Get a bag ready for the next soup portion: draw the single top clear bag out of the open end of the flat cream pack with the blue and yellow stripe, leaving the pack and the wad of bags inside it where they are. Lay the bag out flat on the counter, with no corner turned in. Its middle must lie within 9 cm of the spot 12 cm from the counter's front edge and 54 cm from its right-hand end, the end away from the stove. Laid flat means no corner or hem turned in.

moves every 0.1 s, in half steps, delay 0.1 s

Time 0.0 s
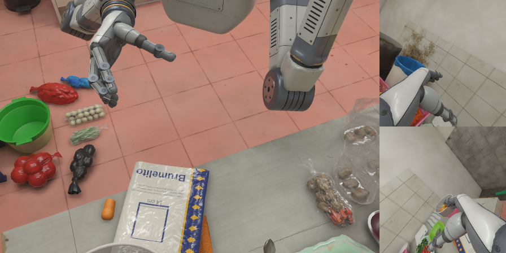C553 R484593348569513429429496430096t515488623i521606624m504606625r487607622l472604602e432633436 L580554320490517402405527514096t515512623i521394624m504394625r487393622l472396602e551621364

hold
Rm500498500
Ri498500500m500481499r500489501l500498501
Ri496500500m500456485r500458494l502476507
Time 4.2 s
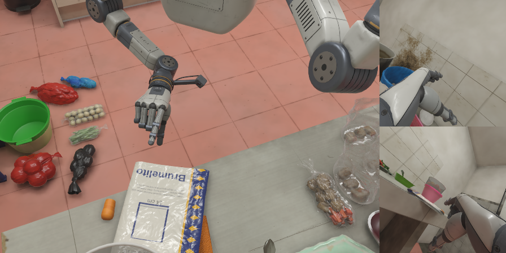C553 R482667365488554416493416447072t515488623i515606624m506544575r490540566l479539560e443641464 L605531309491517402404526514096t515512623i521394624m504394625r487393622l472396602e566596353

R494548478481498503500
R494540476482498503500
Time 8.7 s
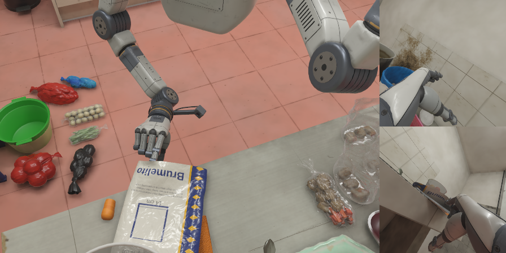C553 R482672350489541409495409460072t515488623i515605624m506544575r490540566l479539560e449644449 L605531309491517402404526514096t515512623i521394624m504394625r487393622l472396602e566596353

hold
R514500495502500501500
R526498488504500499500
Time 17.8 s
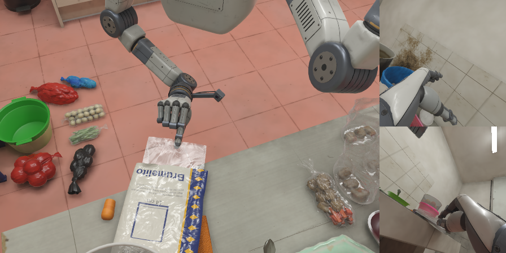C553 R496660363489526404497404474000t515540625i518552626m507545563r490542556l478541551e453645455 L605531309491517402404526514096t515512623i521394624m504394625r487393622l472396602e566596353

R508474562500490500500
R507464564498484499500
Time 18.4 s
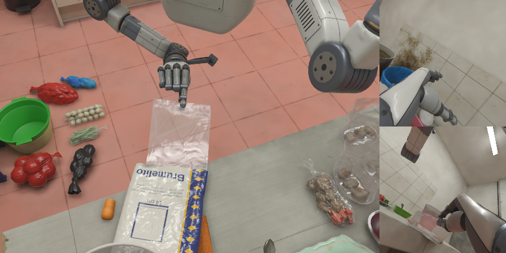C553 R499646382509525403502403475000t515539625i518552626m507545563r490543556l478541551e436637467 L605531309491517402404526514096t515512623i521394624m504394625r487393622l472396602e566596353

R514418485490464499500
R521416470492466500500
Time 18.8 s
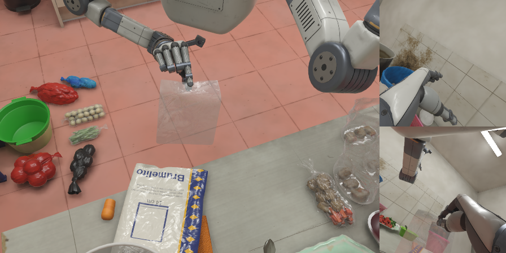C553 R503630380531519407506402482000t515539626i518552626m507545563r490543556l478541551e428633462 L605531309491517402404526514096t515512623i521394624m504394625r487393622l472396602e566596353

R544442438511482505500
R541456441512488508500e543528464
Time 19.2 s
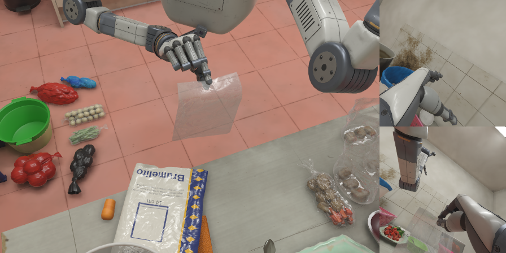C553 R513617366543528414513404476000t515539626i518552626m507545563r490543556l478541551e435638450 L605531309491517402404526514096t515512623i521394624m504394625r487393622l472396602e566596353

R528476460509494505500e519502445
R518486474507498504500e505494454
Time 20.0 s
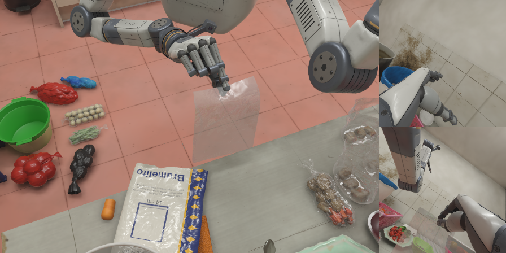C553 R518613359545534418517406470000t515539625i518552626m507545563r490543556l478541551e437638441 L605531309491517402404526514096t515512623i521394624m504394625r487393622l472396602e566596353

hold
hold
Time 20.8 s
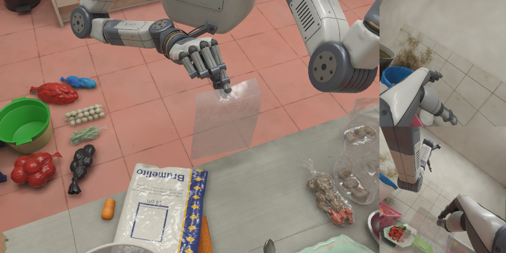C553 R519612357545535418517406469000t515539625i518552626m507545563r490543556l478541551e438638440 L605531309491517402404526514096t515512623i521394624m504394625r487393622l472396602e566596353

R539494426511504505500
R544494417512504508500
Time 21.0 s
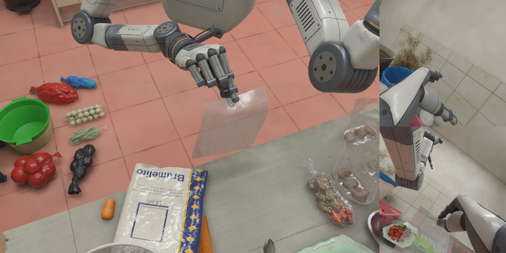C553 R523612350544539419518408466000t515539625i518552626m507545563r490543556l478541551e440637433 L605531309491517402404526514096t515512623i521394624m504394625r487393622l472396602e566596353

R544492417512504508500e540464409
R544492415513506506500e546458415
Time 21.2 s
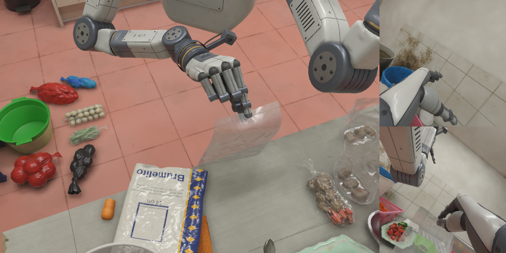C553 R529611339541545420520411460000t515539625i518552626m507545563r490543556l478541551e447632418 L605531309491517402404526514096t515512623i521394624m504394625r487393622l472396602e566596353

R547492413513506506500e551452421
R547492413513504506500e545436419
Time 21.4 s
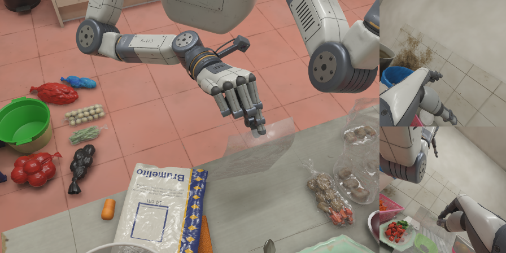C553 R534611329538549422521413455000t515539625i518552626m507545563r490543556l478541551e452627409 L605531309491517402404526514096t515512623i521394624m504394625r487393622l472396602e566596353

R544494415513504506500e539416417
R545494413512506508500e544404425
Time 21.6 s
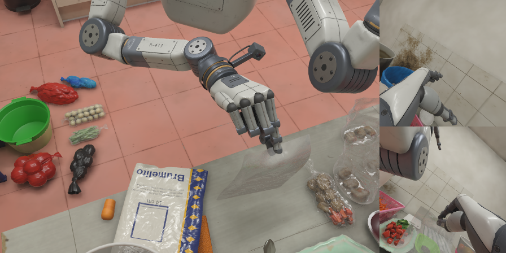C553 R537610323537553423522415452000t515539625i518552626m507545563r490543556l478541551e454623405 L605531309491517402404526514096t515512623i521394624m504394625r487393622l472396602e566596353

R543498419512506508500e554406438
R532518444511506505500e547434463
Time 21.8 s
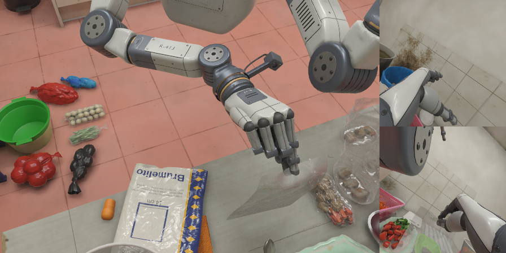C553 R543610311533559426524419447000t515540625i518552626m507545563r490543556l478541551e462608393 L605531309491517402404526514096t515512623i521394624m504394625r487393622l472396602e566596353

R520542474510508503500e537474487
R505558505506506502500e513514506
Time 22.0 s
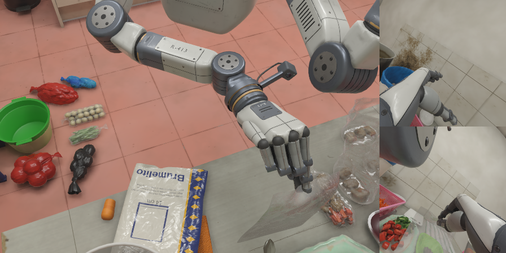C553 R545613308531561427524421444000t515540625i518552626m507545563r490543556l478541551e465605392 L605531309491517402404526514096t515512623i521394624m504394625r487393622l472396602e566596353

R496562528504506501500
R492562537
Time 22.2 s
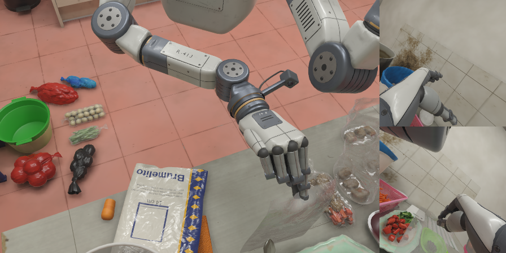C553 R545621311528563427522422441000t515540625i518552626m507545563r490543556l478541551e466608393 L605531309491517402404526514096t515512623i521394624m504394625r487393622l472396602e566596353

R491562539502504501500
R491564541502506501500
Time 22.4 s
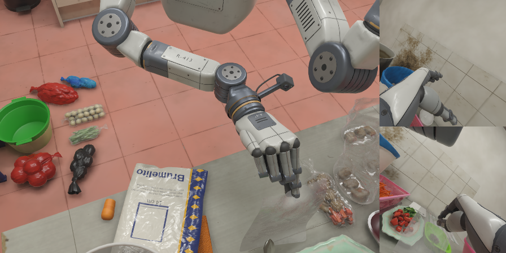C553 R544628315527563427522422441000t515540625i518552626m507545563r490543556l478541551e465613396 L605531309491517402404526514096t515512623i521394624m504394625r487393622l472396602e566596353

R491560541501506502500
R491554539501504502500
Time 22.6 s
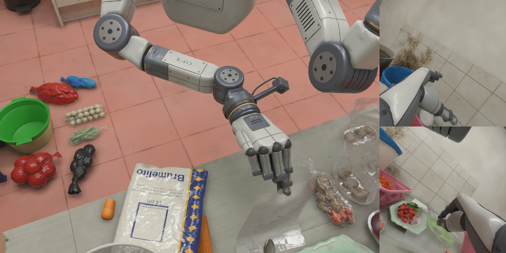C553 R543635320525564427521423440000t515540625i518552626m507545563r490543556l478541551e464618399 L605531309490517402404526514096t515512623i521394624m504394625r487393622l472396602e566596353

R492552537502504501500e495542534
R491552539e498550543
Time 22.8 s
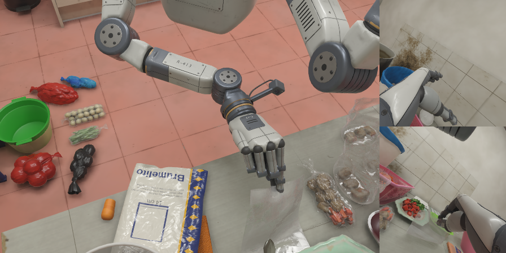C553 R542640324524564427520423439000t515540625i518552626m507545563r490543556l478541551e464623402 L605531309491517402404526514096t515512623i521394624m504394625r487393622l472396602e566596353

R491550541500504500500
R490546545500504500500e498544545
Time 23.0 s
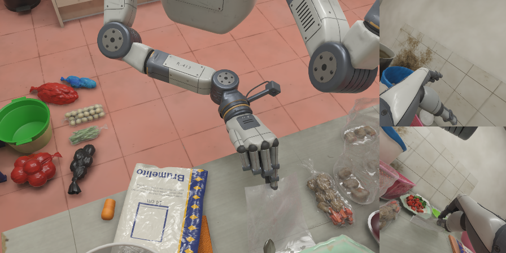C553 R541646328523564427519423439000t515540625i518552626m507545563r490543556l478541551e464628407 L605531309491517402404526514096t515512623i521394624m504394625r487393622l472396602e566596353

R490542545500504500500e496540545
R490536543
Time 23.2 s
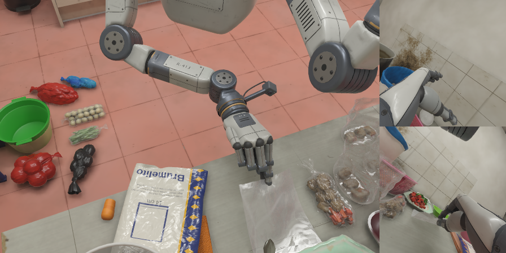C553 R540650333522564426518423439000t515540625i518552626m507545563r490543556l478541551e463632412 L605531309490517402404526514096t515512623i521394624m504394625r487393622l472396602e566596353

R491530539500502500500
R491524539e492522535
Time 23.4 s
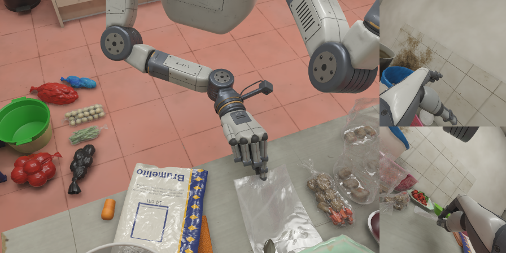C553 R539653337521564426518423439000t515540625i518552626m507545563r490543556l478541551e462633414 L605531309491517402404526514096t515512623i521394624m504394625r487393622l472396602e566596353

R491520541500502500500e494526544
R491516539e494522538
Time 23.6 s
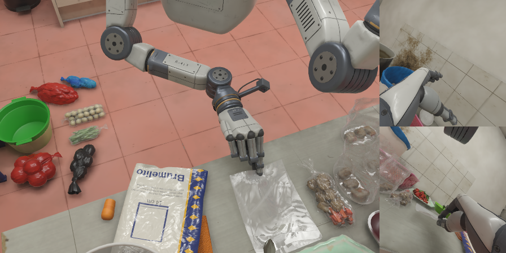C553 R538656341521564426517423438000t515540625i518552626m507545563r490543556l478541551e461636418 L605531309491517402404526514096t515512623i521394624m504394625r487393622l472396602e566596353

R491512531500502500500
R495508519
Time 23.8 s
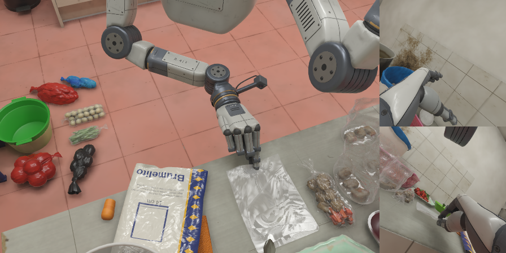C553 R537657345520564426517423438000t515540625i518552626m507545563r490543556l478541551e461638422 L605531309491517402404526514096t515512623i521394624m504394625r487393622l472396602e566596353

hold
hold
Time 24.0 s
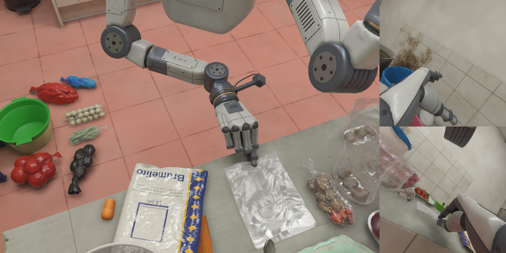C553 R536658347520564426517423438000t515540625i518552626m507545563r490543556l478541551e460639424 L605531309491517402404526514096t515512623i521394624m504394625r487393622l472396602e566596353

hold
R501498498504500501500t501514495i501487495m500500501r500500501l500500501
R501498498508500502500t501504498i500497498m500499505r500499504l500500503
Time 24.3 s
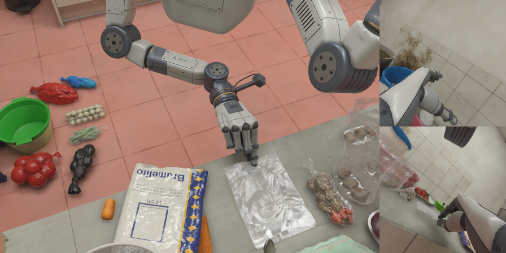C553 R536658347520564426517423438000t515540625i518552626m507545563r490543556l478541551e460639424 L605531309491517402404526514096t515512623i521394624m504394625r487393622l472396602e566596353

R500496500t501493499i498510500m500499509r500498508l501498507
R499494502t501489499i498513499m499501507r500499506l500499505
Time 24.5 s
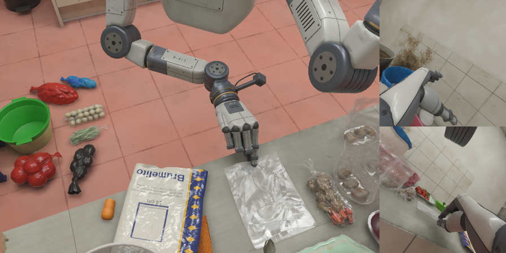C553 R536658347519567428517425436000t514539625i517553626m507544566r490542558l478541553e460639424 L605531309491517402404526514096t515512623i521394624m504394625r487393622l472396602e566596353

R498494506t501488500i498513500m499500506
R497496510t500493500i499506500r500500502l500500502
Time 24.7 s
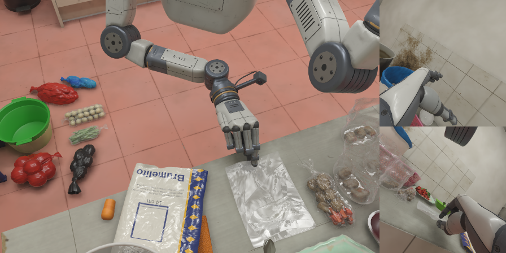C553 R536657347519567428517425436002t515535624i516559625m506544571r490541563l479540557e460639424 L605531309491517402404526514096t515512623i521394624m504394625r487393622l472396602e566596353

R495498517r500500502
R494498523
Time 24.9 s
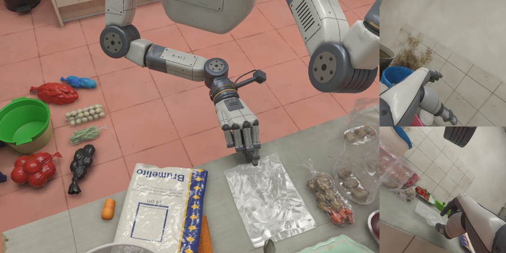C553 R536657348519567428517425436011t515528624i515565625m506544573r490541563l478540557e459639424 L605531309491517402404526514096t515512623i521394624m504394625r487393622l472396602e566596353

R493496533r500499501
R489492540r500499501l501499501
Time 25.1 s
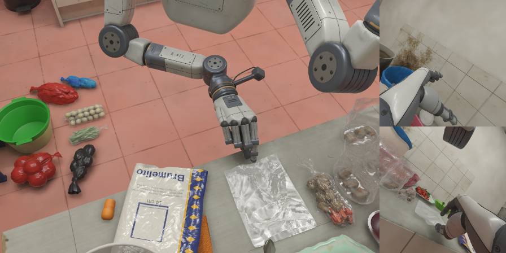C553 R535656350519567428517425436012t515528624i515565625m506544574r490541565l478540559e458640426 L605531309491517402404526514096t515512623i521394624m504394625r487393622l472396602e566596353

R481484538
R473476532502498501500e461496512
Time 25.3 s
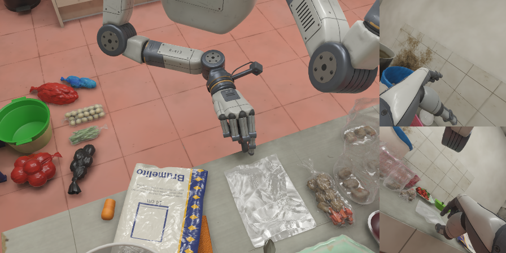C553 R534655356519567428517425436012t515528624i515565625m506544574r490540566l479539559e454641430 L605531309491517402404526514096t515512623i521394624m504394625r487393622l472396602e566596353

R464462517502494501500e451486499
R456450500500492500500e444478493
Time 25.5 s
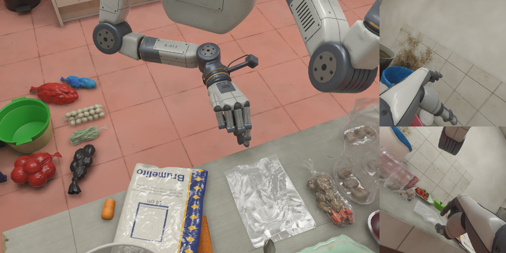C553 R531653358520567428518426435012t515528624i515565625m506544574r490540566l479539559e452640430 L605531309491517402404526514096t515512623i521394624m504394625r487393622l472396602e566596353

R449448490500492500500e438470491
R445452487500492500500e436466491
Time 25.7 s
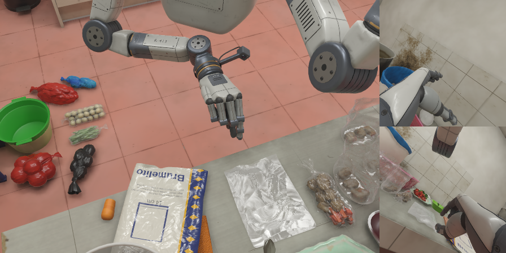C553 R527647359522567429520426436012t515528624i515565625m506544574r490540566l479539559e446638429 L605531309490517402404526514096t515512623i521394624m504394625r487393622l472396602e566596353

R454462487500494500500
R469478491500494500500
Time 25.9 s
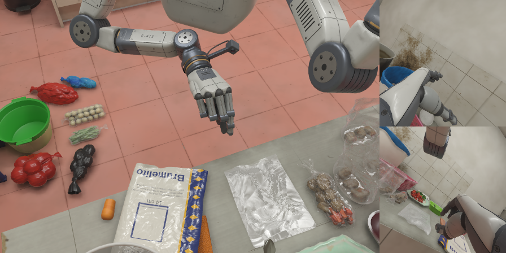C553 R521642357524567430522426437012t515528624i515565625m506544574r490540566l479539559e439634428 L605531309491517402404526514096t515512623i521394624m504394625r487393622l472396602e566596353

R485488496
hold
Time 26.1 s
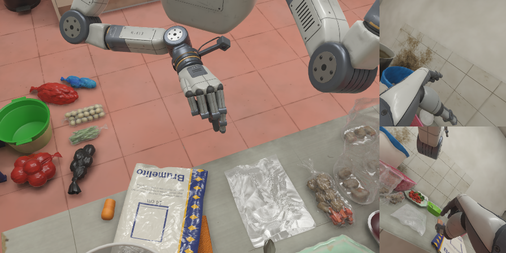C553 R517639356526567431524426437012t515528624i515565625m506544574r490540566l479539559e434631428 L605531309491517402404526514096t515512623i521394624m504394625r487393622l472396602e566596353

hold
hold
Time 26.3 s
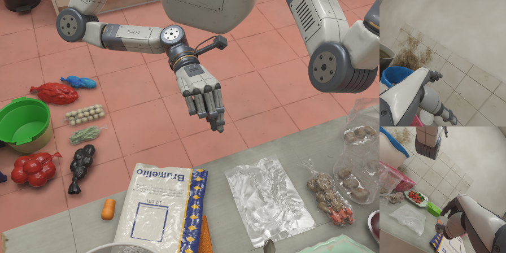C553 R517639356526567431524426437012t515528624i515565625m506544574r490540566l479539559e434631428 L605531309491517402404526514096t515512623i521394624m504394625r487393622l472396602e566596353

hold
hold
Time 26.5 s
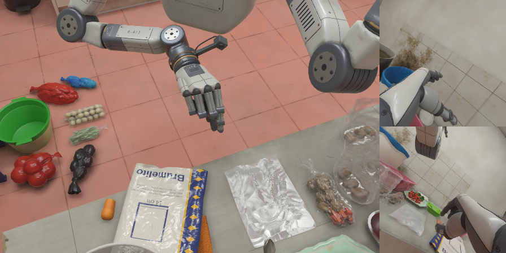C553 R517639356526567431524426437012t515528624i515565625m506544574r490540566l479539559e434631428 L605531309491517402404526514096t515512623i521394624m504394625r487393622l472396602e566596353

hold
hold
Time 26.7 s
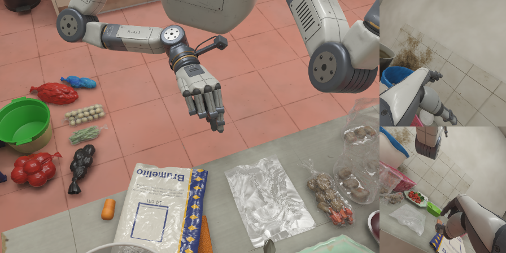C553 R517639356526567430524426437012t515528624i515565625m506544574r490540566l479539559e434631428 L605531309491517402404526514096t515512623i521394624m504394625r487393622l472396602e566596353

hold
hold
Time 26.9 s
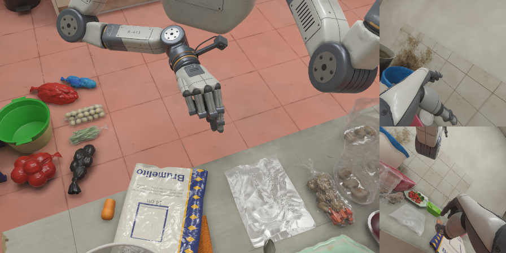C553 R517639356526567430524426437012t515528624i515565625m506544574r490540566l479539559e434631428 L605531309491517402404526514096t515512623i521394624m504394625r487393622l472396602e566596353

done
